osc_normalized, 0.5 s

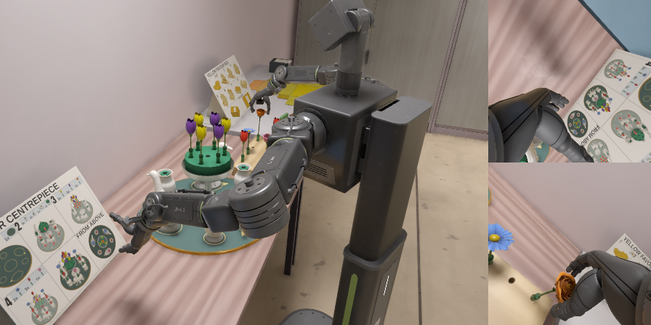R 668 -417 145, 0 0 -100, 93 38 0, 56, tips 13 4 105, 20 73 106, 5 72 105, -8 34 56, -18 33 50. L 359 542 166, 96 17 -22, 21 3 98, 81, tips 13 12 103, 17 -91 104, 4 -92 105, -11 -92 102, -23 -90 84. Base. Camera -456 1015 864, 57 -67 -48, -75 -66 3

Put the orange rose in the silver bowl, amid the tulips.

[0.000, 0.000, 0.000, 0.000, 0.000, 0.000, -0.05, 0.000, 0.025, 0.000, -0.001, -0.046, 0.000, 0.000, -0.050, 0.000, 0.000, 0.000, 0.000, 0.000, 0.000, 0.000, 0.000, 0.000, 0.000, 0.000, 0.000, 0.000, -1.00, 0.000, 0.000, 0.000, 0.000, 0.000, 0.000, 0.000, 0.000, 0.000, 0.000, 0.000, 0.000, 0.000, 0.000, 0.000, 0.000, 0.000, 0.000]
